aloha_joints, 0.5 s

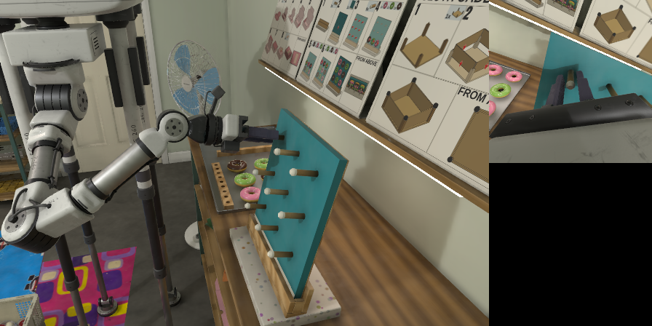R joints 9 58 -71 126 -124 47 -21, 487 506 1118, -7 97 -23, 81 19 55, 24. Torso joints 688. Base. Camera 1241 321 1430, -89 15 -44, 17 98 -2
[0.165, 1.007, -1.239, 2.196, -2.165, 0.817, -0.374, 0.22, 0.688, 0.000, 0.000, 0.000]

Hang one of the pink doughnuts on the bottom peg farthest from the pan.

[0.313, 1.036, -1.262, 2.360, -2.074, 0.952, -0.349, 0.58, 0.688, 0.000, 0.000, 0.000]
